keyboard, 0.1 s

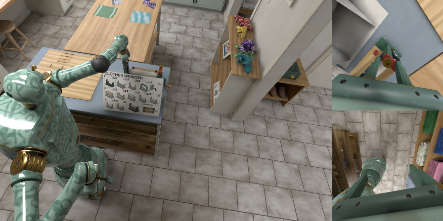R -243 946 179, 1 100 0, 12 0 -99, 110. L -225 1011 1042, 0 100 0, -40 0 92, 40. Base. Camera 1219, 7 84 54, 100 -9 0

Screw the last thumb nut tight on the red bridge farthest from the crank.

L> e6 x40
